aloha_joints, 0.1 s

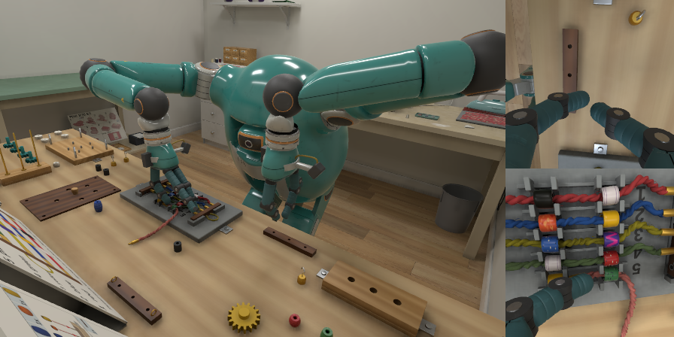R joints 115 54 -77 116 94 -78 -3, 435 -36 33, 0 14 -99, 1 99 14, 81, tips 0 -6 140, 12 82 143, -12 104 128. L joints 149 90 -114 131 -69 77 62, 381 243 93, -7 0 -100, 100 0 -7, 48, tips 0 9 145, 12 -9 146, -12 -103 128. Torso joints 358. Base. Camera 851 517 434, -73 -54 -42, -60 80 4
[2.605, 1.575, -1.990, 2.284, -1.200, 1.345, 1.083, 0.38, 0.000, 0.009, 0.145, 0.012, -0.009, 0.146, -0.012, -0.103, 0.128, 2.003, 0.947, -1.343, 2.021, 1.638, -1.366, -0.047, 0.64, 0.000, -0.006, 0.140, 0.012, 0.082, 0.143, -0.012, 0.104, 0.128, 0.358, 0.000, 0.000, 0.000]

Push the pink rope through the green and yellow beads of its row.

[2.611, 1.577, -1.987, 2.283, -1.196, 1.351, 1.082, 0.38, 0.000, 0.009, 0.145, 0.012, -0.008, 0.146, -0.012, -0.103, 0.128, 2.050, 0.949, -1.343, 2.007, 1.681, -1.375, -0.054, 0.66, 0.000, -0.008, 0.140, 0.012, 0.082, 0.143, -0.012, 0.104, 0.128, 0.356, 0.000, 0.000, 0.000]
